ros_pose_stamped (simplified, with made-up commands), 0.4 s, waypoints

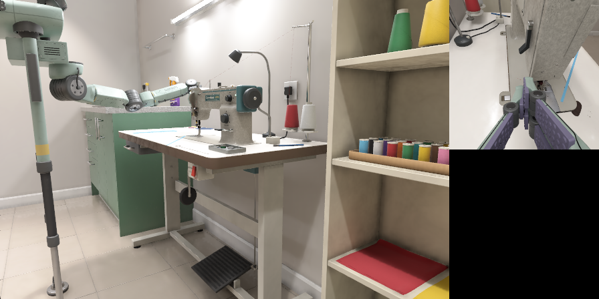R 854 -41 887, -16 -81 -57, -99 14 7, 0. Base. Camera 90 -1484 923, 52 84 -15, 85 -53 -1
pose: {position: {x: 0.8539, y: -0.0409, z: 0.8866}, orientation: {x: 0.592, y: -0.658, z: 0.279, w: 0.372}}
gripper: {position: 0.0000}
base: {forward: 0.0000, left: 0.0000, turn_left: 0.000}

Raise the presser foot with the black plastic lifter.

pose: {position: {x: 0.8565, y: -0.0559, z: 0.8876}, orientation: {x: 0.558, y: -0.689, z: 0.294, w: 0.356}}
gripper: {position: 0.0002}
base: {forward: -0.0001, left: 0.0000, turn_left: 0.000}
